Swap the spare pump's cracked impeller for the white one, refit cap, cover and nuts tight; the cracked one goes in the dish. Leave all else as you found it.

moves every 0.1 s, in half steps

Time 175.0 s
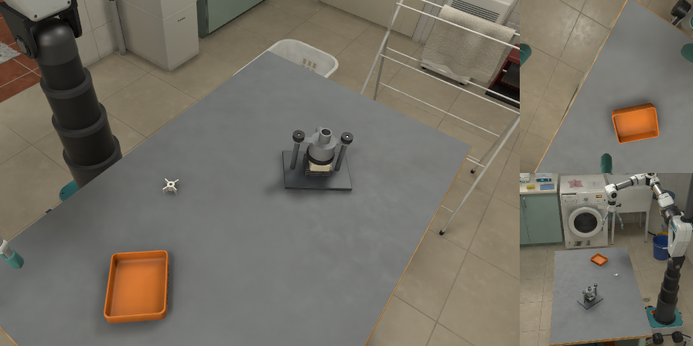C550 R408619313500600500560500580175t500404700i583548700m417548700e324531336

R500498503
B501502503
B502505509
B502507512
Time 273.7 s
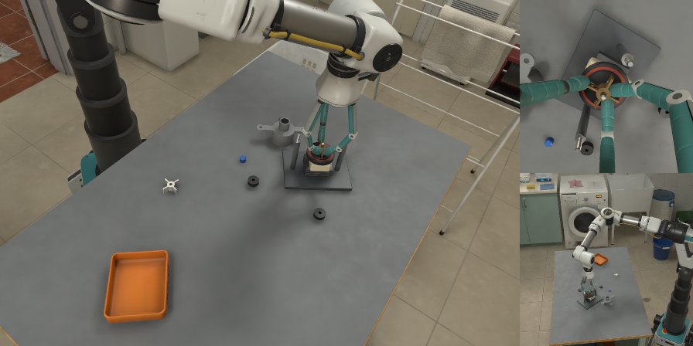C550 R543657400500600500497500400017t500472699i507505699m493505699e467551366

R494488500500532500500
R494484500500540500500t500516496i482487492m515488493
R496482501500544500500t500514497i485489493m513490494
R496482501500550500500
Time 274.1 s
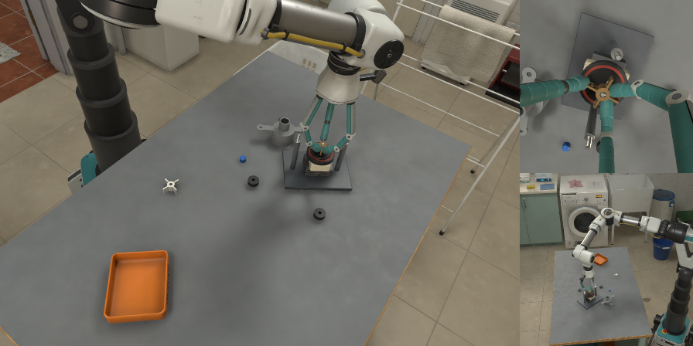C550 R543655400500600500476500403017t500472699i507505699m493505699e466552366

R494480503500554500500t500514496
R494478503500556500500i486489493
R493474501500552500500
R493466501500538500500
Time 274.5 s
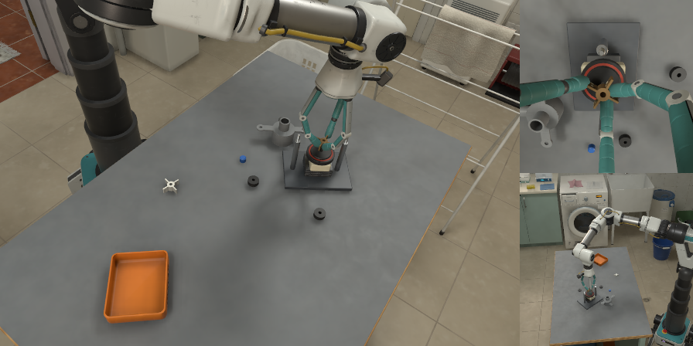C550 R543651400500600500448500415017t500472699i507505699m493505699e465552365

R489458497
R471450480500504500500
R449450462500496500500
R423460443500490500500e405658465
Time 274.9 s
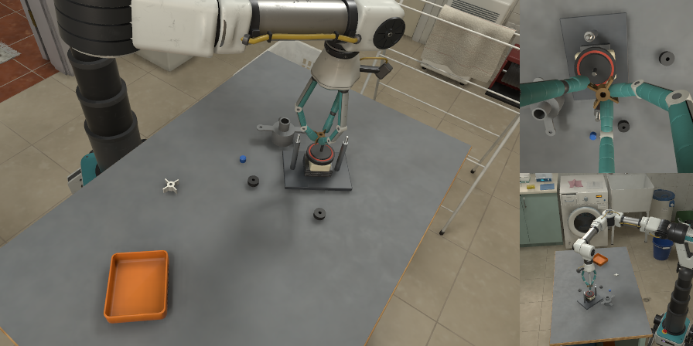C550 R539644397500600500445501417017t500472699i507505699m493505699e458559361

R406474426500488500500t500515496i485487492m513489493e391672475
R395488415499486501500t500517496i482486491m516487492
R388498407499486501500t500520495i480485490m518486491e383614493
R384504406497484503500t500521494i479484489m519486490e380576493
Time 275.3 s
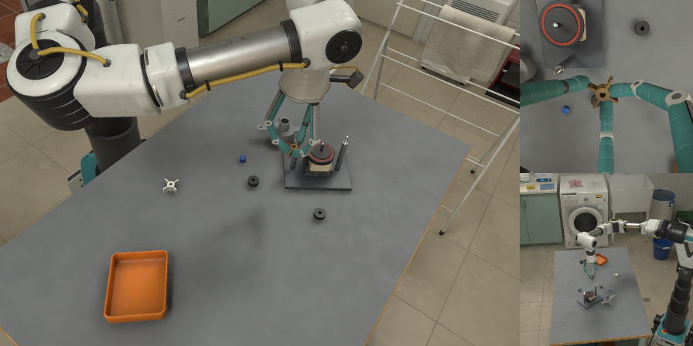C550 R523642384501600501451502413017t500472699i507504699m493504699e440586358

R385508407497484503500e377540490
R388510407496484501500t500520494i480484489e380524493
R389514409497484500500e383520499
R389516409499484501500t500514497i487488493m512489494e385526508
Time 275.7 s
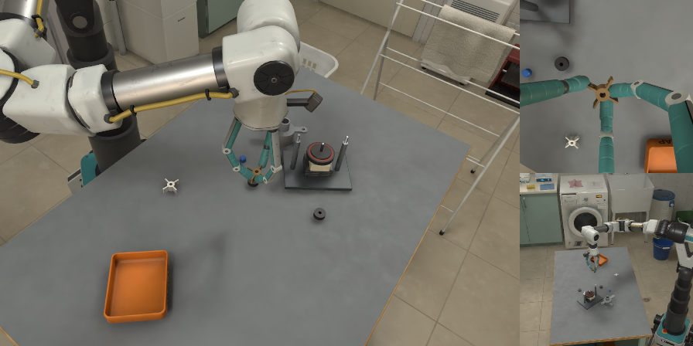C550 R505645368501600500459501409017t500472699i506504699m493504699e421592357

R389518409499484501500
R391520410499486501500
R392522412499486501500t500515496e403528524
R392524412499486501500e408526527
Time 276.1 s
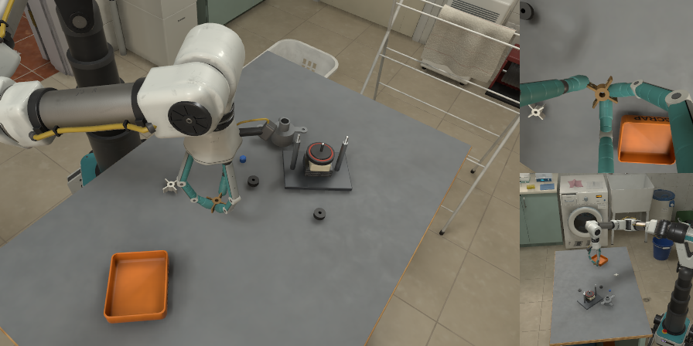C550 R488648354501600500467501406017t500471699i507504699m492504699e402597360

R392526412499484501500
R394526413499484501500
R396526413499484501500
R400526418499486501500
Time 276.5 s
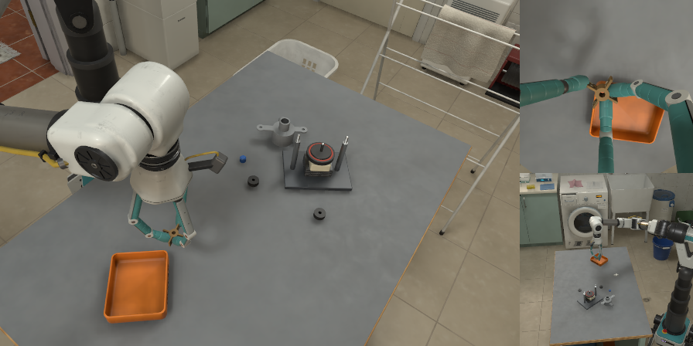C550 R471653339500600500475500403017t500471699i507504699m492504699e388598364

R410524425500488500500
R424520437500490500500e457498518
R440516452
R462510470497496500500t499516496i488488493
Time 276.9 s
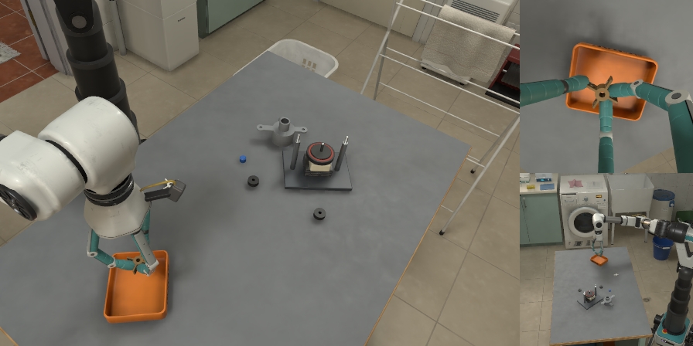C550 R460656329501600501480501402017t500471699i507504699m492504699e379598368

hold
Rm512490495
hold
hold
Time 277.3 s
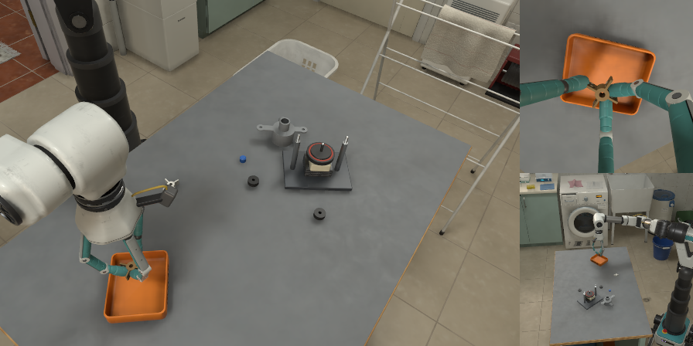C550 R457657327501600500481500402017t500472699i507504699m492504699e377597369

hold
hold
R504498504
R507498505
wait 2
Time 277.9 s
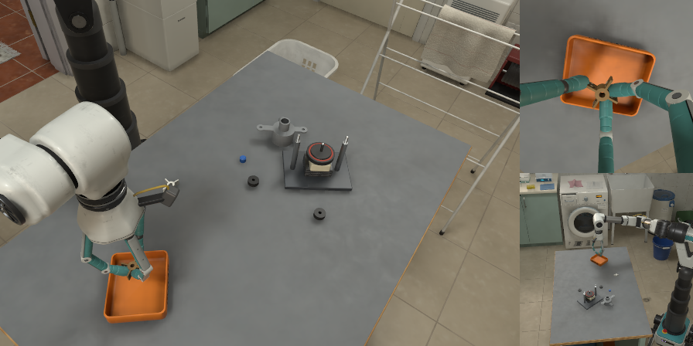C550 R458657327500600500481500402017t500472699i507504699m492504699e378597368

hold
R501498504500494500500t499517496i489488494m512490494
R503504506500468500500e513518502
R503514506500444500500e513520502
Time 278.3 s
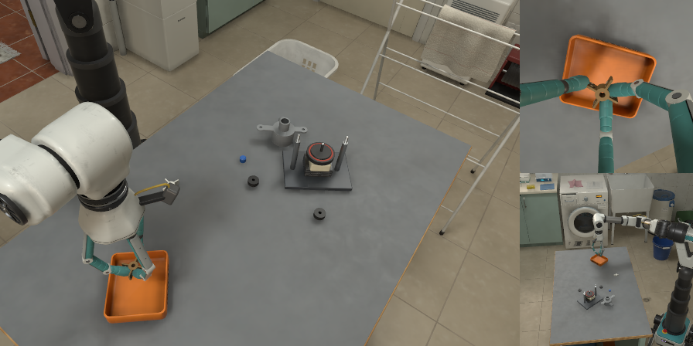C550 R458658328500600500489500401017t500472699i507504699m492504699e378598368

R503532506500446500500e513524505
R501546504e510520505
R501554504e510522508
R501556504500496500500
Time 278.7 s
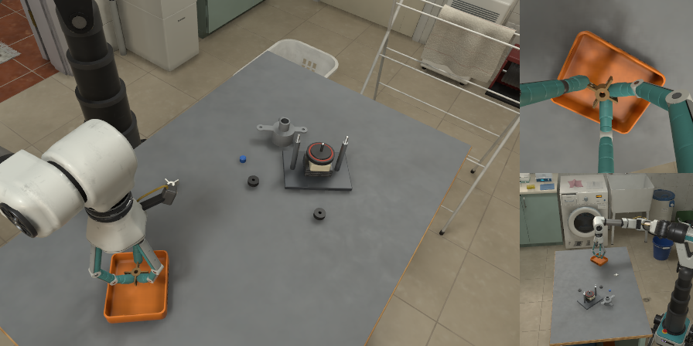C550 R458665328500600500509500400017t500472699i507504699m492504699e378602370

R500552503
R500544503
R501532501
R501520501
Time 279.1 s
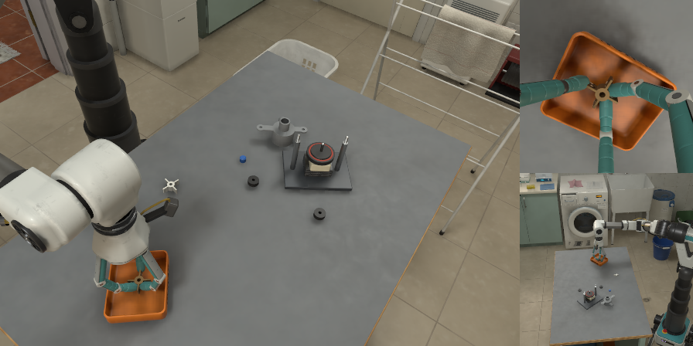C550 R458673328500600500509500400017t500472699i507504699m492504699e379604371

R501510501
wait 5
R500498503
hold
hold
Rt500509498i495494497m506495497
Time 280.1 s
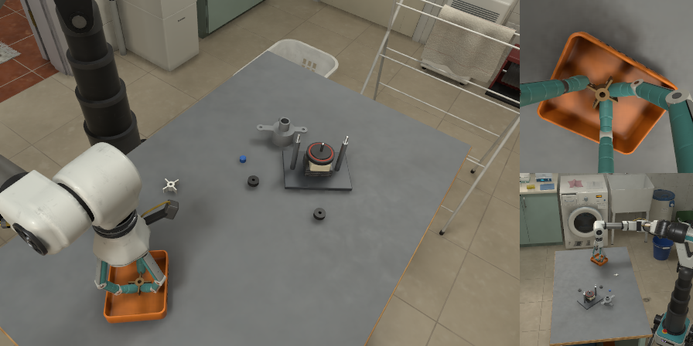C550 R458673328500600500509500400018t500471699i508504699m492504699e379604371

Rt500501500i500500501m500500501
Rt500499500i501500500m499500500
Rt500498500i501500500m498500500
Rt500498500i501500499m498501499
Rt500498500i502501500m498501500
Rt500492500i511507500m489507500
Rt500491500i517510500m484510500
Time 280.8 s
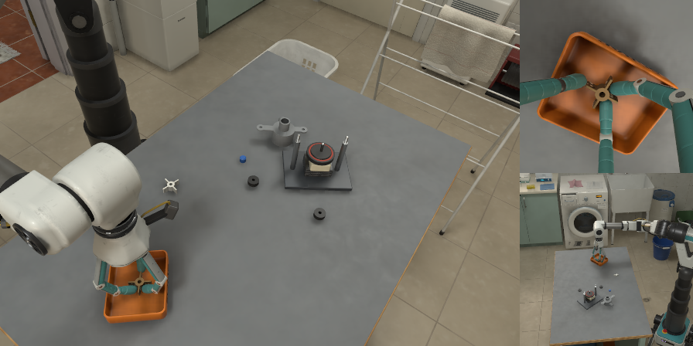C550 R458674328500600500509500400028t500467699i512507699m488507699e379605371

Rt500495500i515509500m485509500
Rt500501500
R500484503t500503500
R500462503t500504500
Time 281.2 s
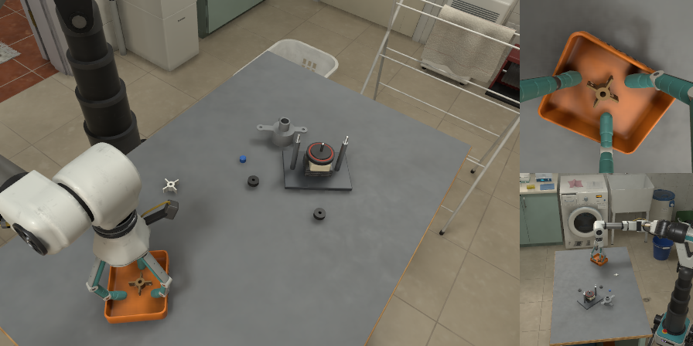C550 R458673328500600500509500400053t500463699i526515699m473515699e378604371

R502442520t500504500e502488493
R506438554t500504500e496494498
R510448591t500504500e488504508
R511466622e484514515
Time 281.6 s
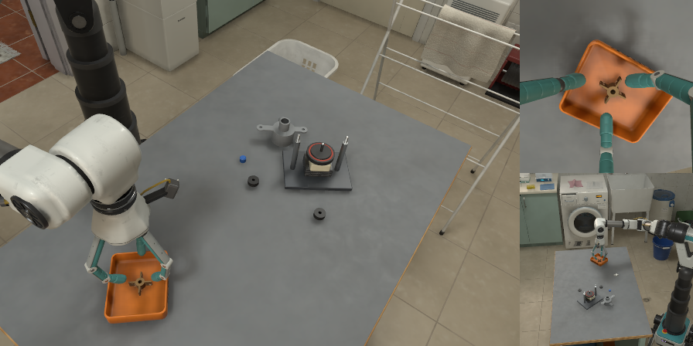C550 R459665334501600500509500400050t500468699i527515699m473516699e377603372

R512482638e485520519
R512494646e489526521
R513498648e496528520
R513502651e503530519
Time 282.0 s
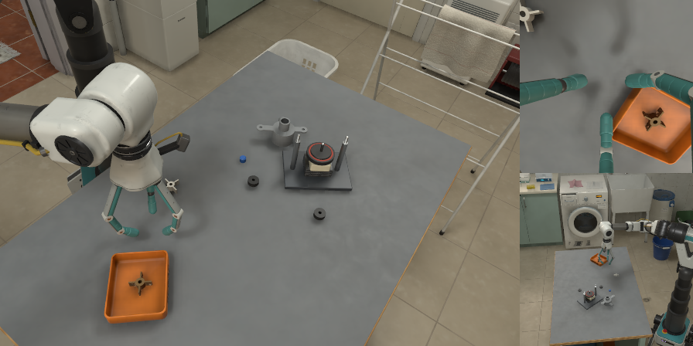C550 R460663356500600499509499400049t500469699i527515699m473516699e374607375

R513504645e511530515
R514504637e516530512
R512504619e519528509
R510504600
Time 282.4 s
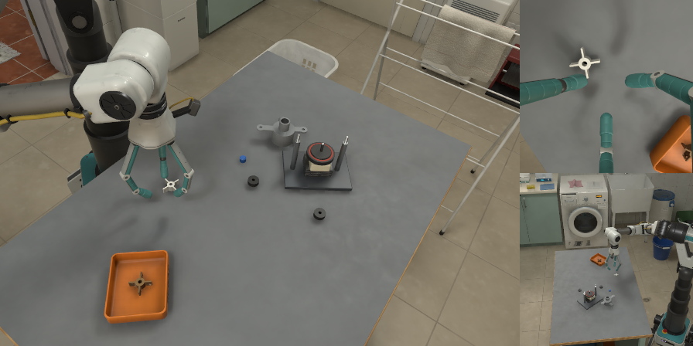C550 R463664378500600499509499400049t500469699i527515699m473516699e375611378

R507502573
R504500543
hold
hold
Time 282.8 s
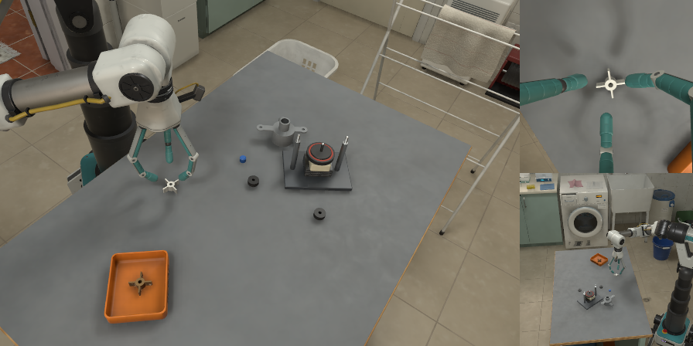C550 R463664387500600500509500400049t500469699i527515699m473516699e377613378

hold
hold
R503520503500512500500t500504500i496498500m503498500
R503540503500522500500
R503550503t500504500m503498500
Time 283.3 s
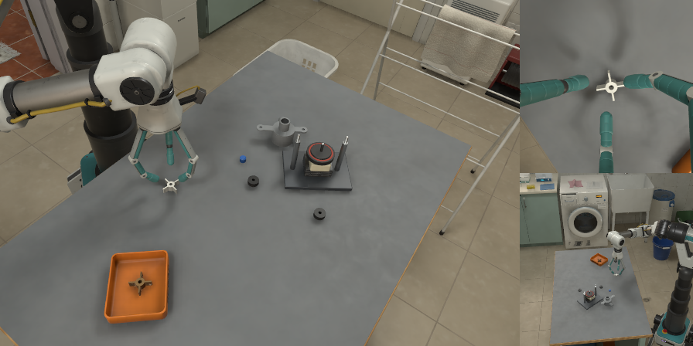C550 R463666387500600500506500400046t500471699i525514699m474515699e376614379

R503546503500512500500t500504500i497498500m503498500
R503536503t500504500i497498500m503498500
R500526503m503498500e498510510
Ri498499500m502499500e500510508
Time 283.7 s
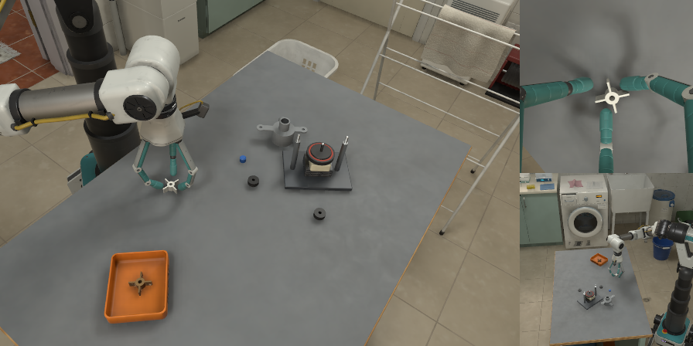C550 R464674388500600500499500400035t500477699i520512699m479512699e376617381

Rt500506498i492496498m507496498
Rt500501500i499500500m501500500
Rt500504499i495497499m505497499
Rt500497502i504502502m497502502
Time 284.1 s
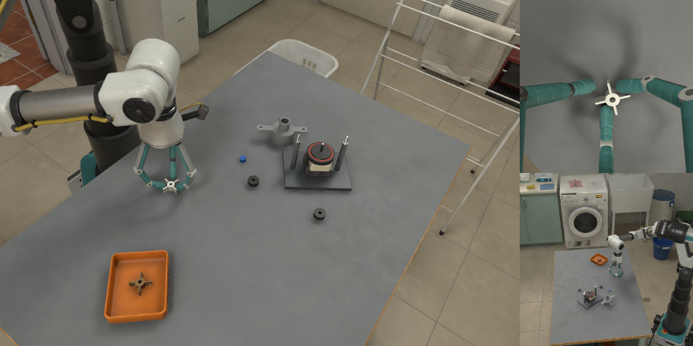C550 R464675387500600500499500400026t500480698i516510698m483510698e375618382

Rt500498501
Rt500502501i498499501m502499501
Rt500505500
Ri496497500
Rt500505500i496497500m504498500
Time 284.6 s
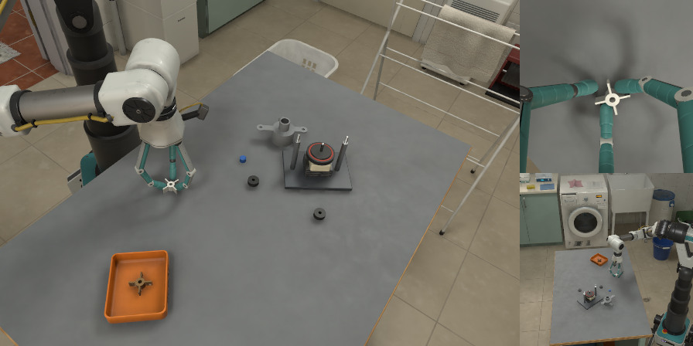C550 R464674387500600500499500400022t500483699i514509699m485509699e375618382

Rt500505500i496497500m504498500
Rt500505500i496497500m504498500
Rt500505500i499500500m500500501
Rt500505500m500501500
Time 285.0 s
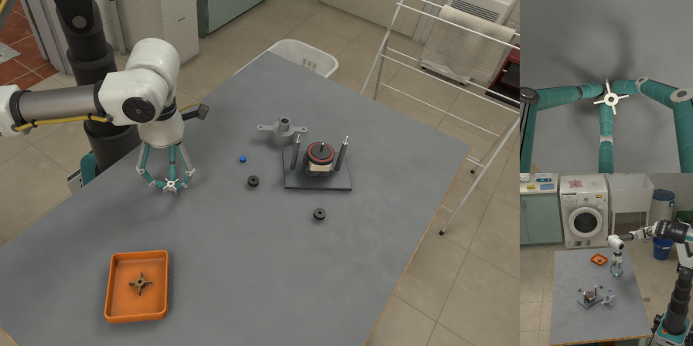C550 R464674387500600500499500400014t500489699i513507700m487508700e375617382

Rt500505500i500501500
Rt500505500
Rt500505500
Rt500502499i495497499m505497499
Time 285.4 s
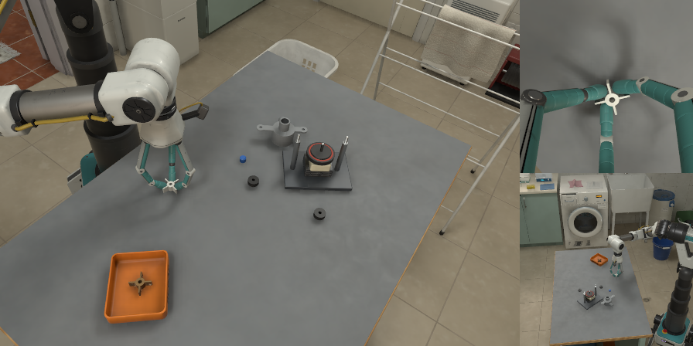C550 R464674388500600500499500400011t500495700i513507700m486508700e375617382

Rt500505497i489494496m511493496
Rt500507496i486492494m514491494
R503494503500502500500i488495495m513493495
R506482503i488496496m512495496
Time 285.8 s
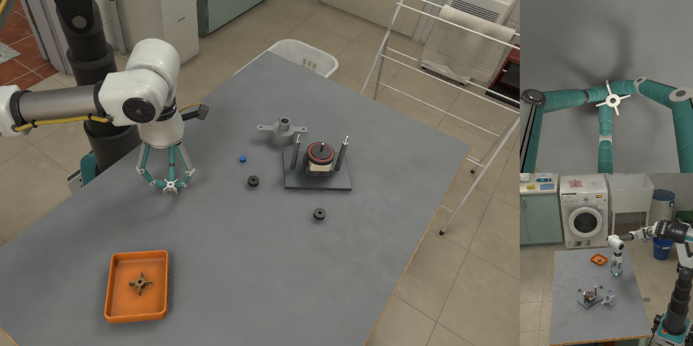C550 R464675387500600500499500400007t500497698i511505699m488506699e375618382

R521468505500512500500e529492476
R543454509500526500500t500505498e556476452
R572444513499542501500m513495496e591464431
R598436519499556501500e621454419
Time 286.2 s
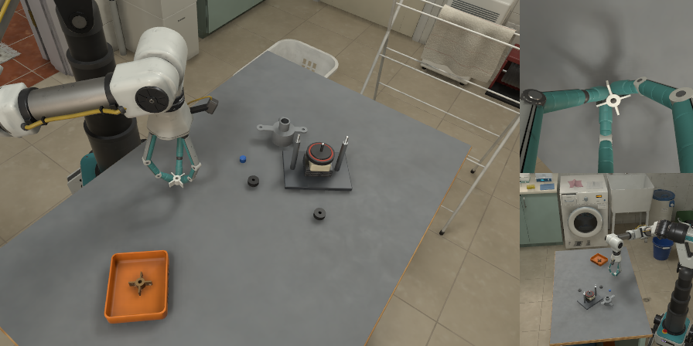C550 R469669388500600500487500401007t500497698i511505699m488506699e382615376

R618432522500564500500e643438413
R628432524500566500500e655428421
R633432527500568500500e658416429
R635434529500568500500i487497495e657416446
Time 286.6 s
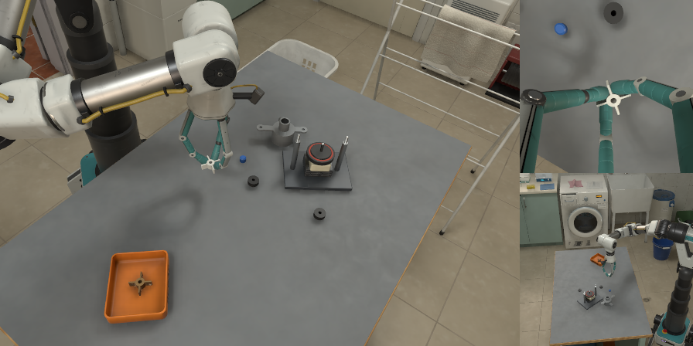C550 R489658392500600500454500411007t500497698i511505699m488506699e407604363

R636436527500570500500e652402456
R636438527501570499500e648402473
R638440526500570497500e644398485
R639444528500568497500
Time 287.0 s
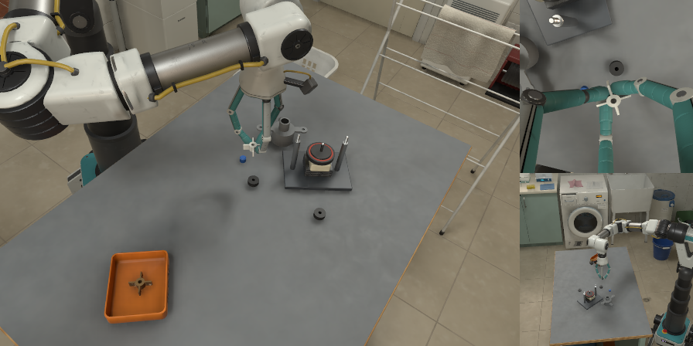C550 R511649396499600500424500435007t500497698i511505699m488506699e432588357

R639450528499568499500
R640456529499566499500
R633470524499560499500t500504499i487497496m514495495
R622494521500548497500
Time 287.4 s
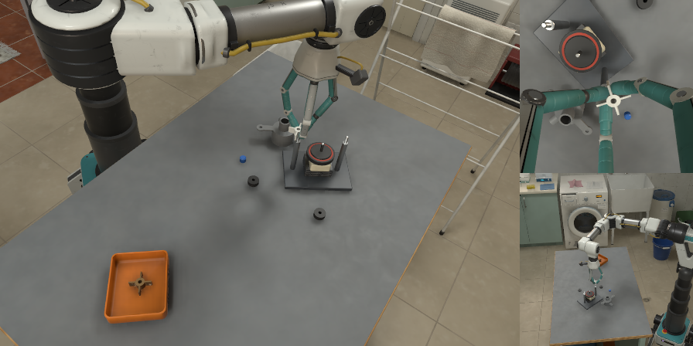C550 R534642400499600500406499467007t500497698i511505699m488506699e455565360

R593520516500534497500
R555546510
R524548505
R504534502
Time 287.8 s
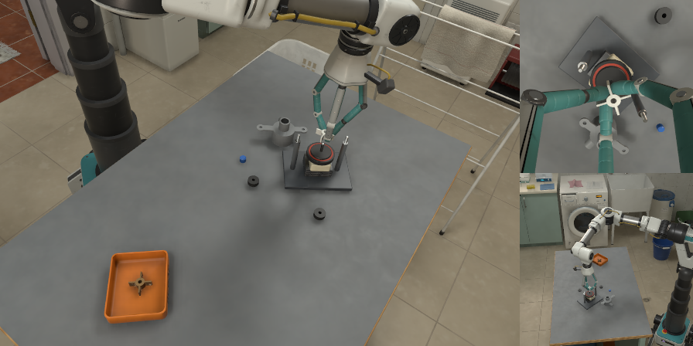C550 R546647402499600500402499481007t500497698i511505699m488506699e467550367

hold
Rm515495495
Rt500503499
hold
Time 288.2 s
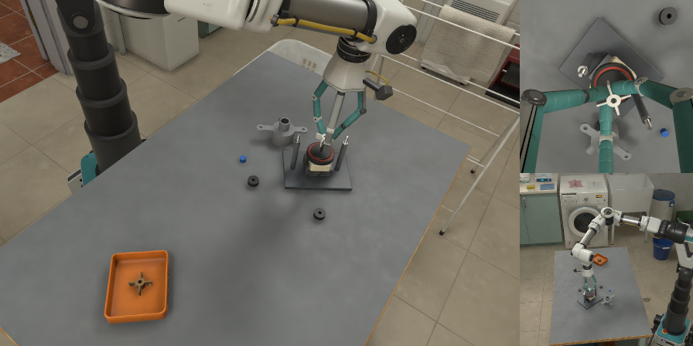C550 R546650402500600500402500481007t500497698i511505699m488506699e468550367

Rm514496495
hold
R496496501
R493496501
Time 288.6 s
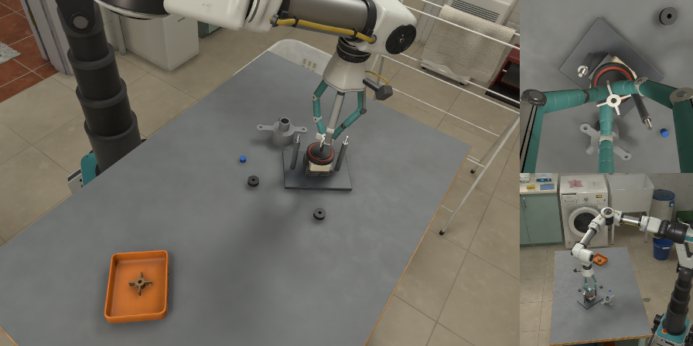C550 R546650402500600500402500481007t500497698i511505699m488507699e468550367

hold
R493496501
hold
hold
R496500501
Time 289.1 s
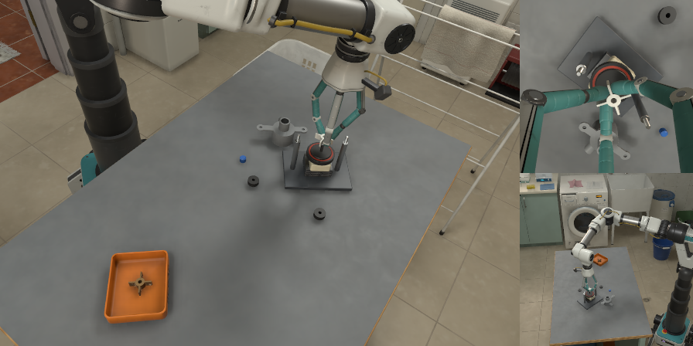C550 R546649402500600500402500481007t500497698i511505699m488507699e467551367

R497504500500502500500
R497506500500510500500t500502499i486498495
R497506500500522500500
R496504498500550500500
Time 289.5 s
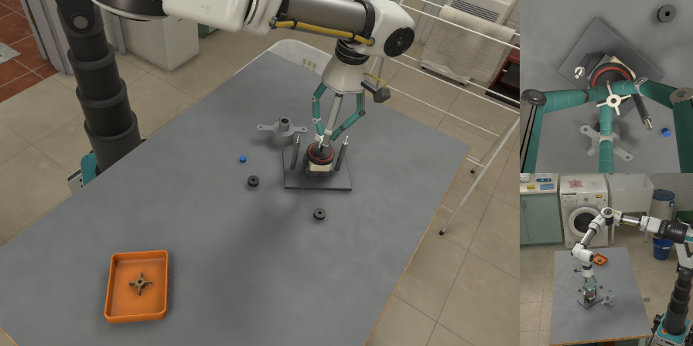C550 R546651402500600500401500485007t500497698i511505699m488507699e468551367

R496502496499576499500i486498496
R495500494499602499500
R493500493500618500500
R493500493500628500500
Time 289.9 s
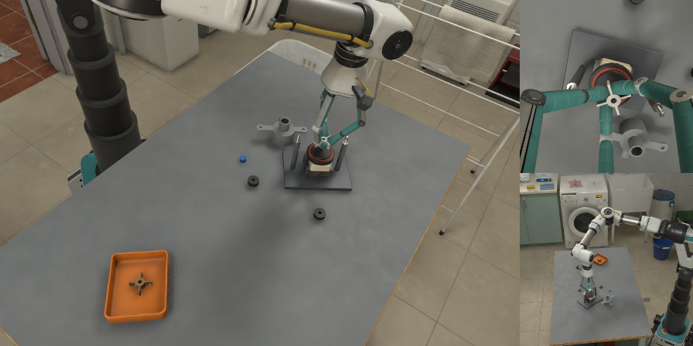C550 R546651401500600500406500533007t500497698i511506699m488507699e467550367

R490502492500630500500m515496494e492508494
R489502494500632500500e490514492
R487502495500630500500t500502500
R487502498500626500500
